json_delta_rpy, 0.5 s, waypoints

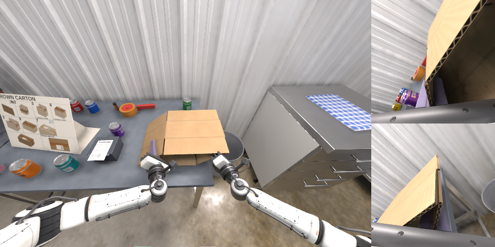R 540 -131 823, 95 26 -18, 1 -61 -79, 3. L 534 168 826, 95 27 -18, 2 -61 -79, 3. Base. Head 0 46. Camera 151 0 1366, 70 0 -72, 0 -100 0

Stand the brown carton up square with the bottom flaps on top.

{"right": {"position": {"x": -3.6, "y": 5.0, "z": 69.4}, "rotation": {"roll": -28.5, "pitch": 5.6, "yaw": 1.0}}, "left": {"position": {"x": -4.5, "y": 5.4, "z": 69.7}, "rotation": {"roll": -29.0, "pitch": 5.4, "yaw": 0.9}, "grip": 0.03}}
